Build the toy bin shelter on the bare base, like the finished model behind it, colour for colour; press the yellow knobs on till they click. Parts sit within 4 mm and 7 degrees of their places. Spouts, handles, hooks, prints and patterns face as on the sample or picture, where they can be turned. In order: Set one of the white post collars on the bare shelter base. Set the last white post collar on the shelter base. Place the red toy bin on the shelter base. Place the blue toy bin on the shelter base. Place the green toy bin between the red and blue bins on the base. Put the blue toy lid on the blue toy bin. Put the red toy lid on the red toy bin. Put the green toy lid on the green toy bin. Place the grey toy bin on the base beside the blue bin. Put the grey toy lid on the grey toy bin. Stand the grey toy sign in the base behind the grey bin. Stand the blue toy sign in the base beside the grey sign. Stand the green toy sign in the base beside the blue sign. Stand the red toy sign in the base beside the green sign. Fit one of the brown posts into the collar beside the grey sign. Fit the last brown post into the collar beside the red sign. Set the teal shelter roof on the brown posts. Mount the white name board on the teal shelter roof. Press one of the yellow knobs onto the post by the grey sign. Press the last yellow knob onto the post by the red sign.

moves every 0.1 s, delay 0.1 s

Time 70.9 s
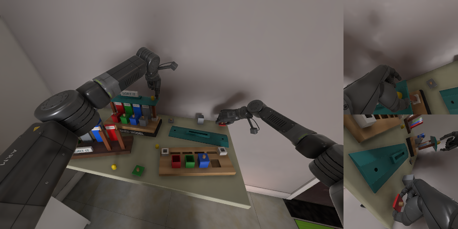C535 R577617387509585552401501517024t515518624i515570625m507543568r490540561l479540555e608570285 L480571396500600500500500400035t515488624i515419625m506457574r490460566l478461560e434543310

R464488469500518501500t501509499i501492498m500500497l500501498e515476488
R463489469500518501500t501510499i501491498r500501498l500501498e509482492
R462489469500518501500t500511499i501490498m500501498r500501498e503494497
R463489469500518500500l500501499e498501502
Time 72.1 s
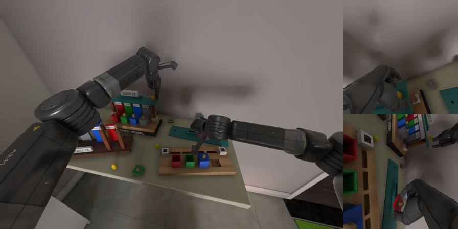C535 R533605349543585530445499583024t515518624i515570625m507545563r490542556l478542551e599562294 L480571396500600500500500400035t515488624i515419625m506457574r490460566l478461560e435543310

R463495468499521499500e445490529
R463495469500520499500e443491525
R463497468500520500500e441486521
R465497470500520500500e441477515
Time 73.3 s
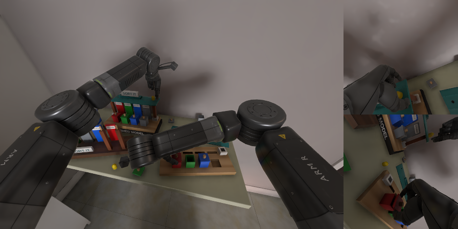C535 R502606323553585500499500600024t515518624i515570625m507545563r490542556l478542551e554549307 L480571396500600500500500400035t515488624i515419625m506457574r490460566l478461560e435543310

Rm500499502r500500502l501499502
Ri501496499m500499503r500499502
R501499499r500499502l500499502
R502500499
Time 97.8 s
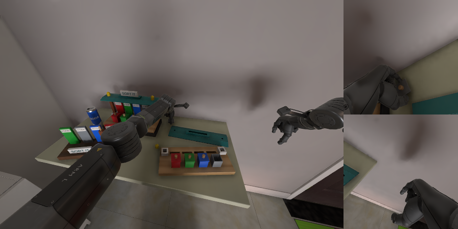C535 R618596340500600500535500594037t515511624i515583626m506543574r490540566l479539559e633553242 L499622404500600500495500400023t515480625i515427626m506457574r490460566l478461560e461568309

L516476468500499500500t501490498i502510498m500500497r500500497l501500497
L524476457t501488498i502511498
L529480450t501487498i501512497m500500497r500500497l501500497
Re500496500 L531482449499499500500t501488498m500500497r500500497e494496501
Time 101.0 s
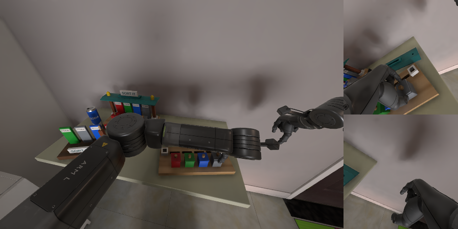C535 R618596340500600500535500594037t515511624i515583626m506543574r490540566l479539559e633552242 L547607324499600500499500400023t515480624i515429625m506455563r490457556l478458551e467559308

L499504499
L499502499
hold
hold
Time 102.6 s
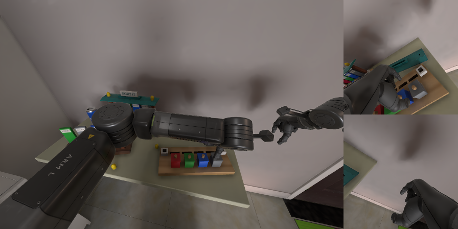C535 R618596340500600500535500594037t515511624i515583626m506543574r490540566l479539559e632552242 L538599326499600500500500400035t515488624i515419625m506456571r490459562l479461557e461551310

L443488510r500500502l500500502e448494504
L444489510500499500500r500500502
L444488510500499500500r500500502
L443489510500499501500
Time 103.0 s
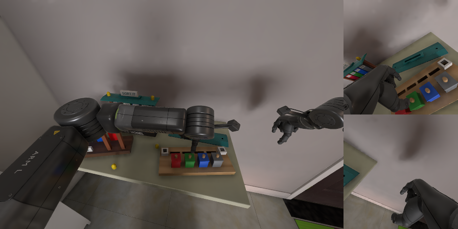C535 R618596340500600500535500594037t515511624i515583626m506543574r490540566l479539559e633552242 L516594330500600500501500400035t515488624i515419625m506456574r490459564l478461559e439549312

L443489510500498501500r500501501
L444489510e448495486
L444489510r500501501
L444489510500499500500
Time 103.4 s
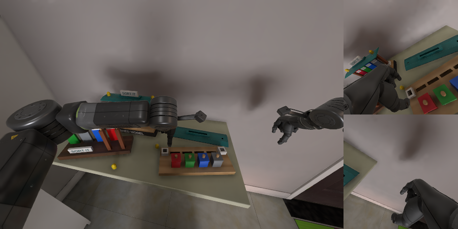C535 R618596340500600500535500594037t515511624i515583626m506543574r490540566l479539559e633552242 L491589336500600500503500400035t515488624i515419625m506456574r490460566l478461559e412548306

L443489510
L443489510500499500500
L443489510500499500500e456500470
L443489510500499500500e460502469
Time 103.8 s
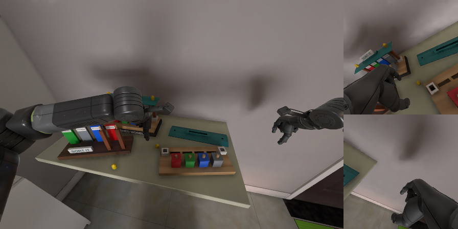C535 R618596340500600500535500594037t515511624i515583626m506543574r490540566l479539559e633552242 L471586340500600500504500400035t515488624i515419625m506456574r490460566l478461559e397549299

L443488510500498500500e464505469
L444489510
L443489510
L443489509500499500500
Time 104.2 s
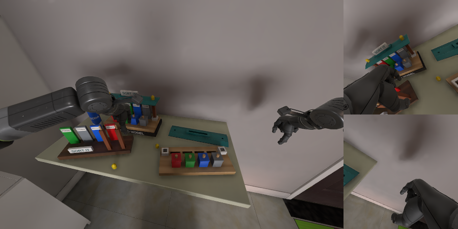C535 R618596340500600500535500594037t515511624i515583626m506543574r490540566l479539559e633552242 L446581345500600500506500400035t515488624i515419625m506456574r490460566l478461559e379551283

L443489510
L443490510500499500500
L443495510500499500500
L443500510e486501475
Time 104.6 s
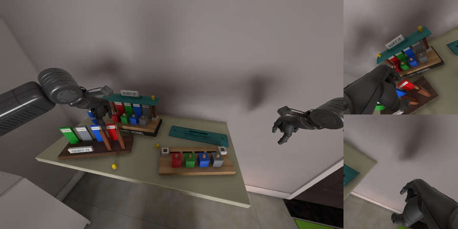C535 R618596340500600500535500594037t515511624i515583626m506543574r490540566l479539559e634552242 L423578350500600500507500400035t515488624i515419625m506456574r490460566l478461559e371553272

L445507510500498500500
L445512510
L445517510
L447517510501499501500
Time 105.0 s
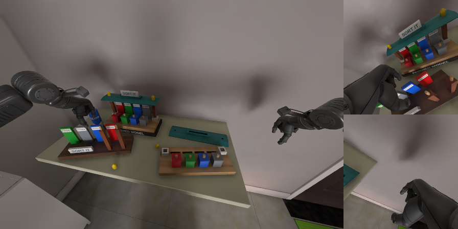C535 R618596340500600500535500594037t515511624i515583626m506543574r490540566l479539559e634552242 L401582354501600499509499400035t515488624i515419625m506456574r490460566l478461559e367555264

L457517508
L470516505
L484510502
hold
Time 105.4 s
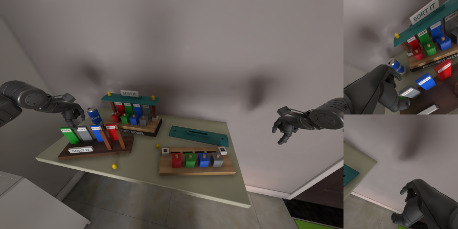C535 R619596340500600500535500594037t515511624i515583626m506543574r490540566l479539559e634552242 L388589357500600500510500400035t515488624i515419625m506456574r490460566l478461559e366557260

hold
L501499499
hold
hold
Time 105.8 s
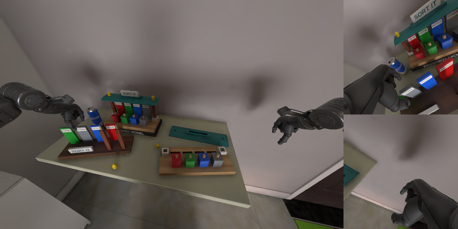C535 R619596340500600500535500594037t515511624i515583626m506543574r490540566l479539559e634552242 L388589357500600500510500400035t515488624i515419625m506456574r490460566l478461559e365557260

hold
L501500500
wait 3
L500504499t500495500i500505500
L500509498
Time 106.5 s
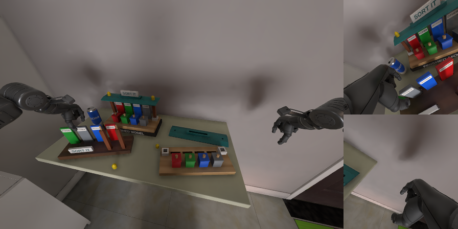C535 R619596340500600500535500594037t515511624i515583626m506543574r490540566l479539559e634552242 L388589357500600500510500400035t515488624i515419625m506456574r490460566l478461559e365557260

L500512498500499500500t500495500i500505500
L500511499t500496500i500505500
L500510500t500496500i500505500
L500508500t500496500i500505500
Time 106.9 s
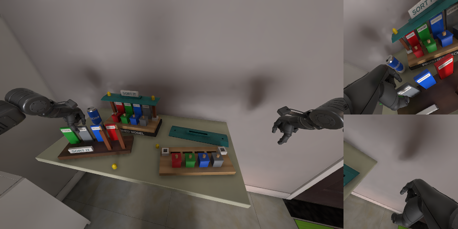C535 R619596340500600500535500594037t515511624i515583626m506543574r490540566l479539559e634552242 L388595357500600500511500401024t515481624i515427625m506456574r490460566l478461559e365558259

L500504500t500496500i500505500
Lt500496500i500505500
L500499499t500496500i500505500
Lt500495500i500505500
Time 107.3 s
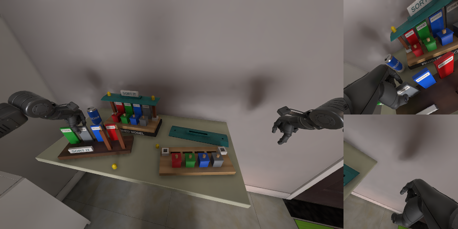C535 R619596340500600500535500594037t515511624i515583626m506543574r490540566l479539559e634552242 L388596357500600500511500401018t515477624i515432625m506456574r490460566l478461559e365559259

L500499499t500495500i500505500
Lt500495500i500505500
Lt500495500i501505500
Lt500495500i501505500
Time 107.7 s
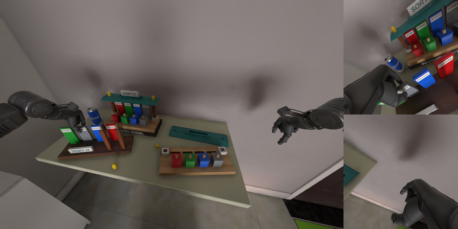C535 R619596340500600500535500594037t515511624i515583626m506543574r490540566l479539559e634552242 L388596357500600500511500401009t515471625i515438626m506456574r490460566l478461559e365559259

Lt499495500i500505500
Lt500495500i500505500
Lt500495500i501506500
Lt501496499i501504499
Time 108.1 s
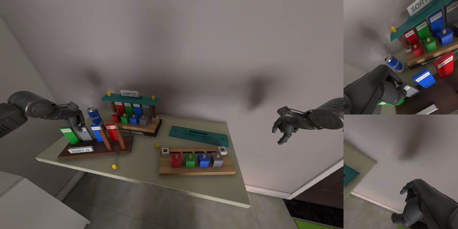C535 R619596340500600500535500594037t515511624i515583626m506543574r490540566l479539559e634552242 L388596357500600500511500401002t515466625i516443626m506456574r490460566l478461559e365559259

Lt501492497i501508496m500500498r500500498l501500499
L500498500t501488496i502512495m500500497r500500497l501500497
L500486500m500500497r500500497
L501473501t501488496m500500497r500500497l501500497
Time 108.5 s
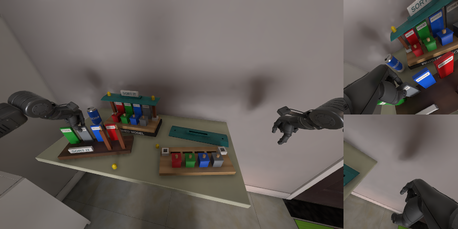C535 R619596340500600500535500594037t515511624i515583626m506543574r490540566l479539559e634552242 L388595357500600500511500401000t515466624i516444625m506456572r490460564l479461557e365558259

L504469511m500500497r500500497
L510473522500501500500m500500497r500500497l500500498e511490526
L526483529
L542493528500501500500m500500497r500499497l500500498
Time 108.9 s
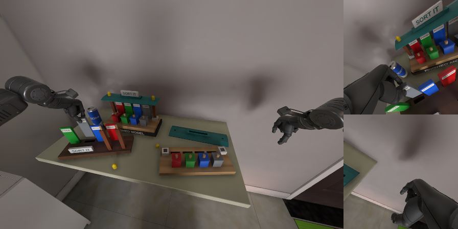C535 R619596340500600500535500594037t515511624i515583626m506543574r490540566l479539559e634552242 L391584363500600500510500400000t515465624i517444626m506456568r490460560l479460554e368556265

L554499520
L558499510500501500500m500500497r500499498l500499498
L560498502
L560498497501501500500m500499498r500499498e517494522
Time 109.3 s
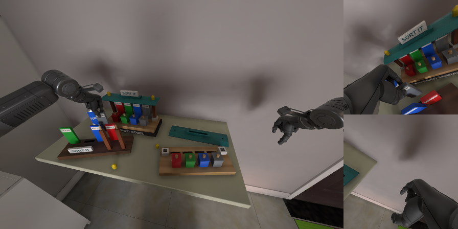C535 R618596340500600500535500594037t515511624i515583626m506543574r490540566l479539559e634552241 L415584370500600499509499400000t515465624i517444626m506456565r490459558l478460552e377554280

L559499494501501500500
L559499492m500499498r500499499l500499499
L559499491500501499500
L559498490
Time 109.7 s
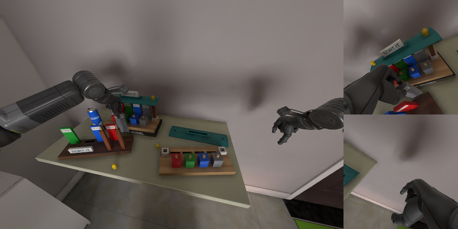C535 R618596340500600500535500594037t515511624i515583626m506543574r490540566l479539559e634552242 L439584367500600500507500400001t515465624i517444626m506455563r490458556l478459551e385553289

L558499488499502500500t502489497r499499499e526493523
L558499487
L558498486500501500500
L559498485
